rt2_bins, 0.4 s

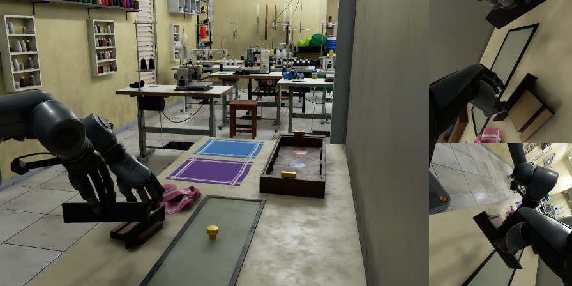R 495 -200 157, 29 4 -96, -17 99 -1, 0, tips 17 37 123, 24 55 125, 6 53 124, -13 48 121. L 555 -38 85, 17 26 -95, -83 56 0, 28, tips 17 -24 124, 26 -69 125, 6 -69 124, -15 -69 121. Base. Camera 734 -987 501, 0 97 -26, 100 -1 -1

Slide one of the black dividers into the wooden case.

0 128 128 128 128 128 128 255 128 128 128 128 128 128 128 128 128 128 128 128 128 126 99 128 128 125 180 128 128 128 128 128 128 128 128 128 128 128 128 128 128 128
